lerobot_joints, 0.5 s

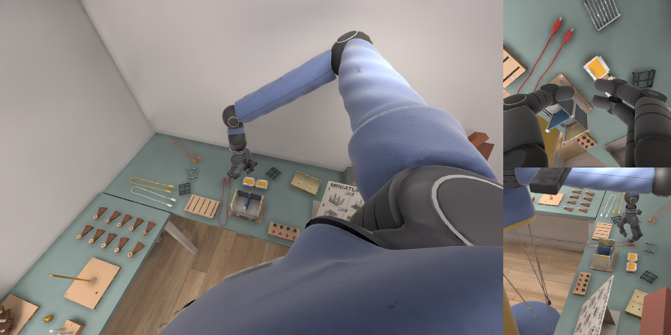R joints 90 43 -120 110 -65 -11 -121, 639 -280 141, -3 -6 -100, 11 -99 6, 28, tips 0 -31 158, 15 20 160, -15 19 160. Torso joints 927. Base. Camera 123 -44 935, 53 -29 -80, -49 -87 0
{"j1.pos": 89.6, "j2.pos": 43.4, "j3.pos": -120.4, "j4.pos": 110.3, "j5.pos": -65.2, "j6.pos": -10.6, "j7.pos": -121.2, "grip.pos": 18, "thumb_x.pos": 0.0, "thumb_y.pos": -31.0, "thumb_z.pos": 158.2, "index_x.pos": 15.2, "index_y.pos": 19.8, "index_z.pos": 160.0, "middle_x.pos": -15.2, "middle_y.pos": 19.1, "middle_z.pos": 159.8, "t1.pos": 926.7, "forward.pos": 0.0, "left.pos": 0.0, "turn_left.pos": 0.0}

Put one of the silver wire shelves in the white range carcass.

{"j1.pos": 87.7, "j2.pos": 41.0, "j3.pos": -118.8, "j4.pos": 104.0, "j5.pos": -65.7, "j6.pos": -8.6, "j7.pos": -114.0, "grip.pos": 10, "thumb_x.pos": 0.0, "thumb_y.pos": -20.3, "thumb_z.pos": 158.4, "index_x.pos": 15.2, "index_y.pos": 17.6, "index_z.pos": 159.9, "middle_x.pos": -15.2, "middle_y.pos": 18.0, "middle_z.pos": 159.6, "t1.pos": 926.7, "forward.pos": 0.0, "left.pos": 0.0, "turn_left.pos": 0.0}
